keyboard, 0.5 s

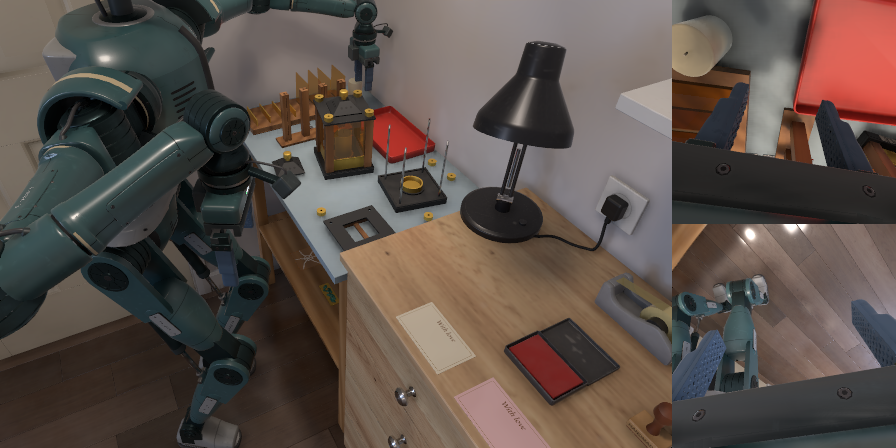R -142 522 534, 0 100 -1, -5 -1 -100, 110. L 81 703 1428, 0 100 -2, 38 -2 -93, 59. Base. Camera 1597, 0 67 75, 100 0 0

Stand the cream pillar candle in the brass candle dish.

L> a23 f6 w78 q5
